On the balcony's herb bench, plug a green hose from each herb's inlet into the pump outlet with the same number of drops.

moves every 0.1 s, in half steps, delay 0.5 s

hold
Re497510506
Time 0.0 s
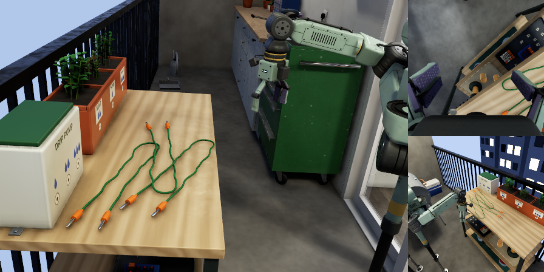C524 R556599533500600502430501428120e644558531

Re495526512
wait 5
B503497500
B508492500
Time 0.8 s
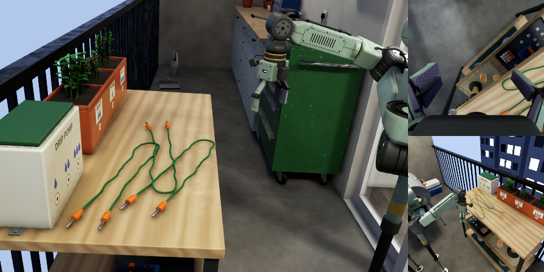C524 R556599534500600502430501428120e643562532

B515485500
B521478500
B527472500
B532467501
B537463501
B540459500
B541457500
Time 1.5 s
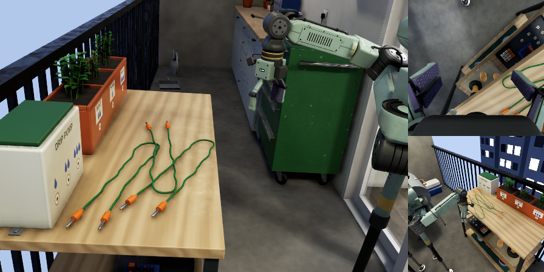C524 R553599536500600502430501428120e640562535

B540458500
B541458501
B540460501
B535464500
B532467500
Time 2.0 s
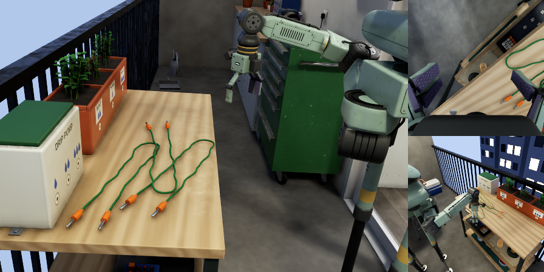C524 R535599553500600502430501428120e622562552

B526473500
B521479500
B514485500
B507492500
hold
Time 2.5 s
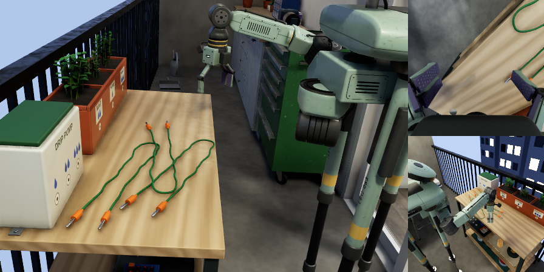C524 R513599573500600502431502428120e601562572

hold
hold
hold
R499500499500500500460
R495500485500504500460
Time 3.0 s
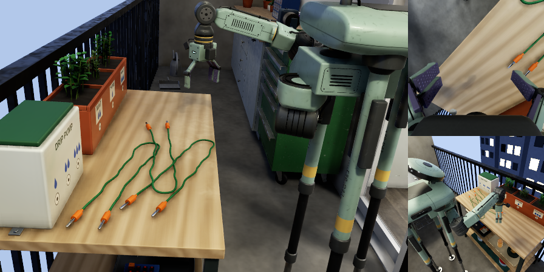C524 R503599582500600502431501428120e590562581

R488500465500508503460
R479502436506516511460e503486494
R474504412511524518460e507478490
R472506394513528525460e503492497
R470508390509528529460e488508505
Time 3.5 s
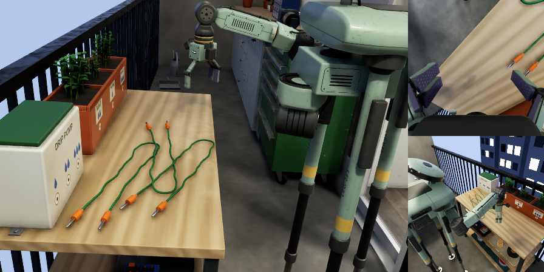C524 R503599582500600502430501428119e591562581

R466508389503530530460e475504507
R464508387499530526461e453508514
R465508386491530522500e436504512
R463510386485530519500e416510513
R461508387481530515500e408502506
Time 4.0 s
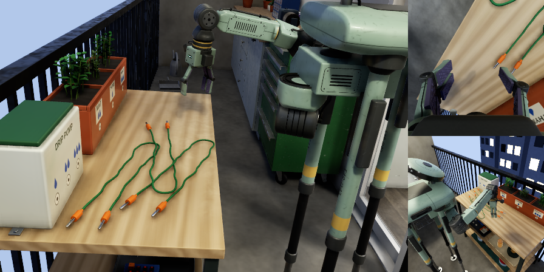C524 R498600565490599510420497440080e590559580

R463508386481528512500e393508503
R462510383478528510500e391500493
R461510385475528507500e382512488
R461512385475530504500e383504478
R460512386475530501500e381510471
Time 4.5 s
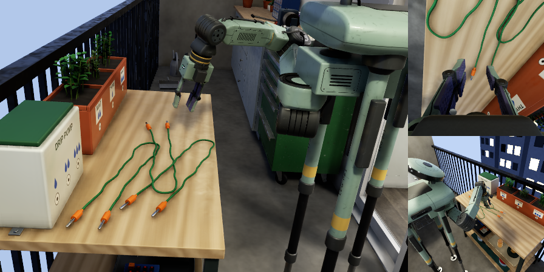C524 R489602536472595513409478464034e577559582

R460512389474528499500e383512460
R460512386473528494500
R461512390474526487500
R460512389474526482500
R457514392477524474500e407498427
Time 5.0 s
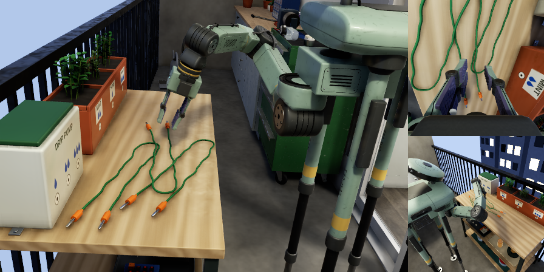C524 R480605506467594503406467493032e547560580

R459516396483524471500e412498421
R462516402486524474500e422504422
R465518410489522479500e434510427
R472516432492514488500e456504444
R482512457496506496500e476502467
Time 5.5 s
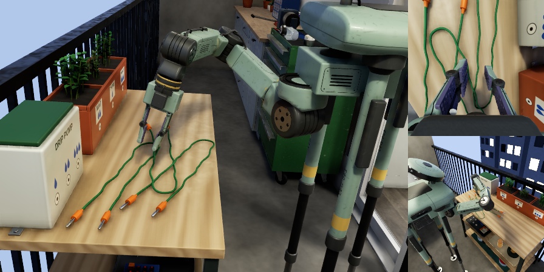C524 R470608477474596489405477523032e519561566

R492506482e489502485
hold
hold
hold
R511504499
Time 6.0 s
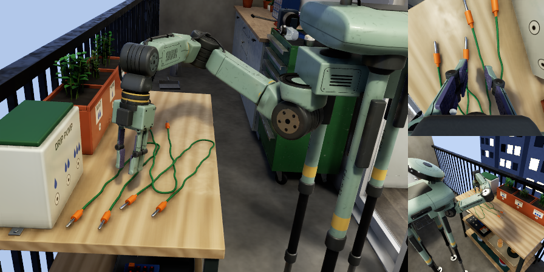C524 R461613453492598482409500542032e500562547

R521510497
R527518497500498500500
R521526497
R517536499
R511542499
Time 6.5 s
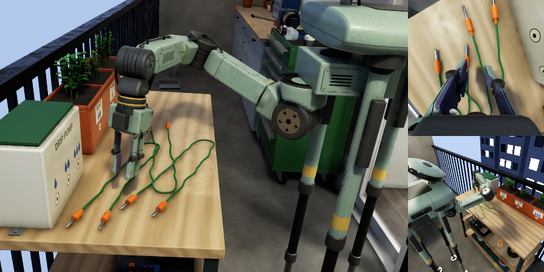C524 R460613450491598481409500542032e499562545

R508544500e497516506
R503542500e497512503
R500536500e497510503
R500526500500500500468
R500514500
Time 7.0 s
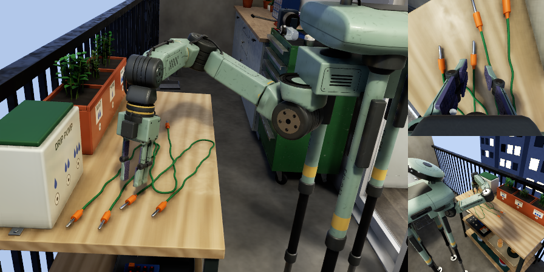C524 R465619450491598481409500542032e499564547

hold
hold
hold
hold
hold
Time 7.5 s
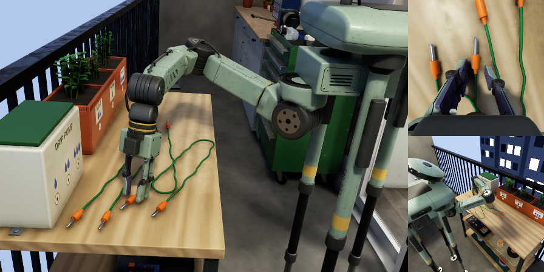C524 R466629450491598481409500542031e498567547

hold
hold
hold
R494488500500502500500
R492474500499510501500
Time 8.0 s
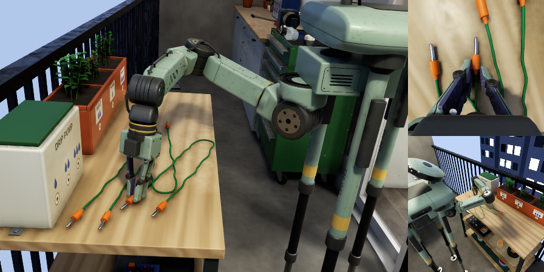C524 R466629449492598481409500542014e498568547

R487464499496528502500
R484466499494546500500
R480468498493558499500e501494499
R477474496489562498500e500498497
R471480496488564495500e500492494
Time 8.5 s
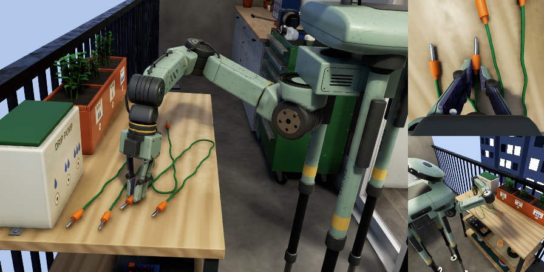C524 R466628449492598481409500542013e498567547

R467484498488564495500
R466488496487562494500
R466494496485560492500e487522494
R464498498487556491500e484530494
R464504498488550489500e488518492
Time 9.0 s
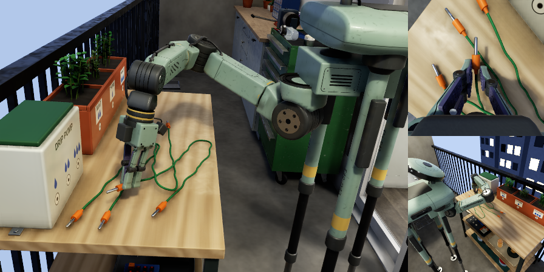C524 R461620449484597480433504574013e499564547

R469504499493536493500
R474504499494520497500
R484502499497508500500
R493502499
hold
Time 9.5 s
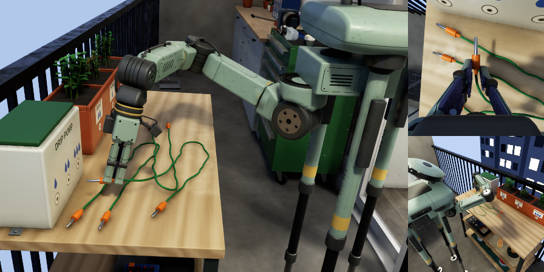C524 R453618448480596479482517597013e498566545

R500500500500500500500
hold
hold
R493498499
R482498500500502497500
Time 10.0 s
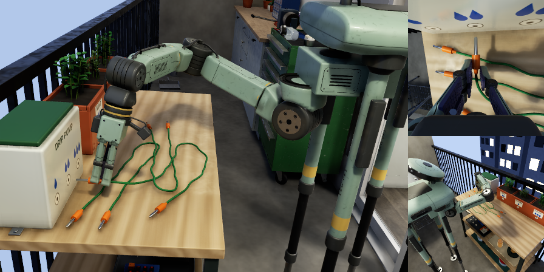C524 R447618448479595479500522598013e496567543

R474500499
R473500500
R473500500500500503500
R473500500
R473500500500502503500
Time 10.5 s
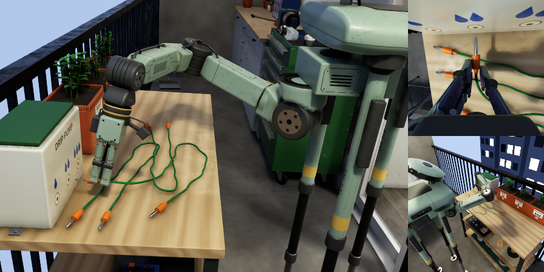C524 R446618448479595479500522598013e496567543

R475500501499502504500e497496492
R473500503500502506500
R475500504499502507500
R469500505
R465502503
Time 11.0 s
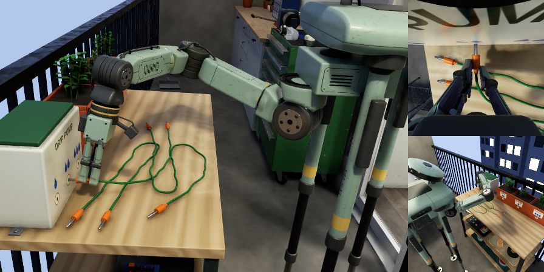C524 R440618448480596479500522598013e494568540

R465500503500504508500
R466502505
R471500506
R471500506
hold
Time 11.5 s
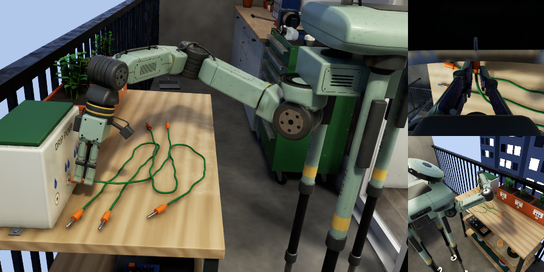C524 R437618448480595478500522597013e493569539

hold
R483500504500502506500
R493500502500502503500
R499500501500500500500
R503498500
hold
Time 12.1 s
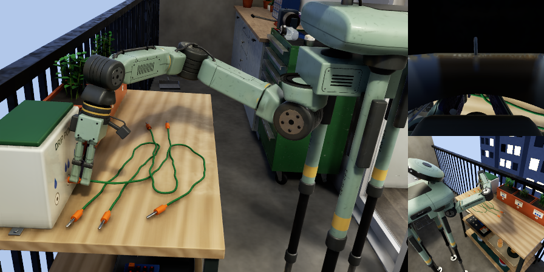C524 R435618448480596479501522598013e493569538

hold
R503498500500500500518
hold
hold
hold
hold
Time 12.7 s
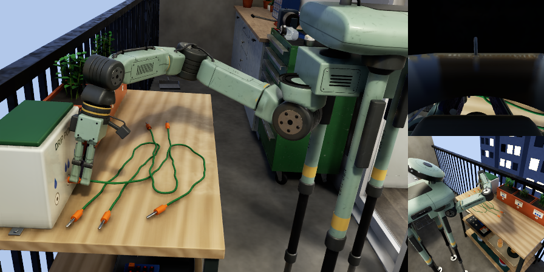C524 R435618448480596479501522598013e493569538

hold
R501498501
R507488501
R516472501501498501500e509478502
R531450498505488510500e517462508
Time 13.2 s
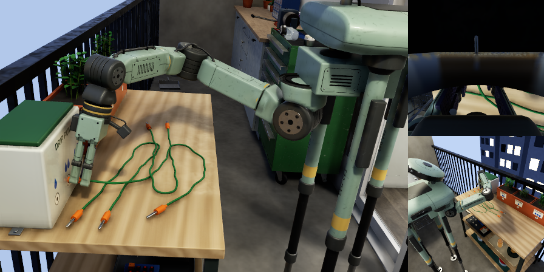C524 R436618447480596479501522598032e493569538

R548438495511478521500e519468515
R563448492514470529500e517486520
R576466490514466532500
R586484488516460525500
R593496486515456516500e502514513
